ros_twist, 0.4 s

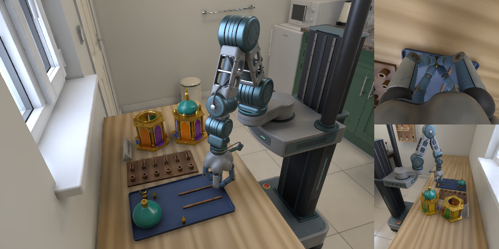R 408 180 34, 0 0 -100, 54 84 0, 10, tips 0 -16 156, 15 0 155, 0 14 156, -13 0 156. Base. Camera 664 800 730, -20 -82 -54, -96 28 -7

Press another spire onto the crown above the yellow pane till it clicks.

twist: {linear: {x: -0.001, y: -0.002, z: 0.034}, angular: {x: 0.00, y: 0.00, z: 0.00}}
gripper: {position: 0.000}
thumb: {thumb_x: 0.000, thumb_y: 0.000, thumb_z: 0.000}
index: {index_x: 0.000, index_y: 0.000, index_z: 0.000}
middle: {middle_x: 0.000, middle_y: 0.000, middle_z: 0.000}
ring: {ring_x: 0.000, ring_y: 0.000, ring_z: 0.000}
cmd_vel: {linear: {x: 0.000, y: 0.000}, angular: {z: 0.000}}
